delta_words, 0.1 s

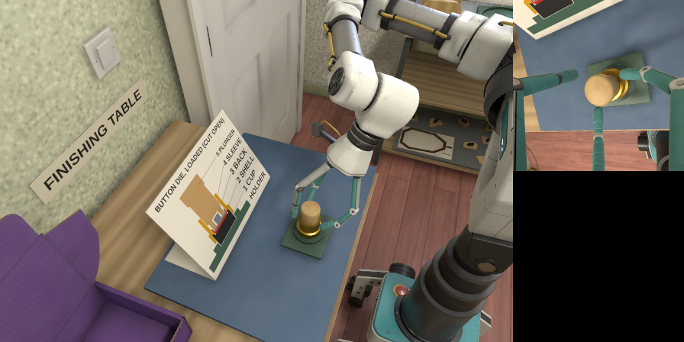R 73 670 453, -43 89 -15, 83 45 31, 66, tips 0 -39 200, 35 20 199, -34 19 200. Camera 772, -5 76 65, 100 6 0

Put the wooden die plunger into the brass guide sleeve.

R up 4 open 1t500499500i500500500m499501500
